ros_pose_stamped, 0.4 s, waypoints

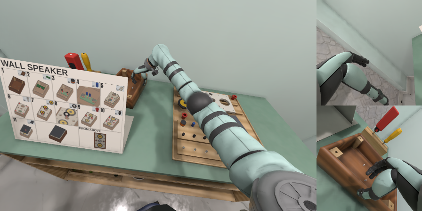R 727 -201 94, 0 0 -100, 61 79 0, 37, tips 13 14 104, 18 64 105, 3 64 105. L 612 441 315, 37 7 -93, -91 -18 -38, 81, tips 13 10 103, 18 -89 104, 3 -90 105. Base. Head -25 32. Camera 222 -37 477, 59 -37 -72, -41 -90 12
right_pose: {position: {x: 0.7267, y: -0.2006, z: 0.0944}, orientation: {x: -0.324, y: -0.946, z: 0.000, w: 0.000}}
right_gripper: {position: 0.0375}
right_thumb: {thumb_x: 0.0130, thumb_y: 0.0141, thumb_z: 0.1044}
right_index: {index_x: 0.0177, index_y: 0.0644, index_z: 0.1049}
right_middle: {middle_x: 0.0035, middle_y: 0.0640, middle_z: 0.1049}
left_pose: {position: {x: 0.6121, y: 0.4407, z: 0.3155}, orientation: {x: -0.760, y: 0.621, z: -0.122, w: 0.147}}
left_gripper: {position: 0.0806}
left_thumb: {thumb_x: 0.0128, thumb_y: 0.0104, thumb_z: 0.1033}
left_index: {index_x: 0.0178, index_y: -0.0891, index_z: 0.1042}
left_middle: {middle_x: 0.0034, middle_y: -0.0896, middle_z: 0.1052}
base: {forward: 0.0000, left: 0.0000, turn_left: 0.000}
head: {pan: -0.445, tilt: 0.554}

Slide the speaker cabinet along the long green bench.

right_pose: {position: {x: 0.7271, y: -0.2018, z: 0.0711}, orientation: {x: -0.324, y: -0.946, z: -0.002, w: -0.003}}
right_gripper: {position: 0.0379}
right_thumb: {thumb_x: 0.0131, thumb_y: 0.0138, thumb_z: 0.1045}
right_index: {index_x: 0.0177, index_y: 0.0646, index_z: 0.1050}
right_middle: {middle_x: 0.0035, middle_y: 0.0642, middle_z: 0.1049}
left_pose: {position: {x: 0.6122, y: 0.4405, z: 0.3155}, orientation: {x: -0.760, y: 0.622, z: -0.122, w: 0.147}}
base: {forward: -0.0002, left: -0.0001, turn_left: 0.000}
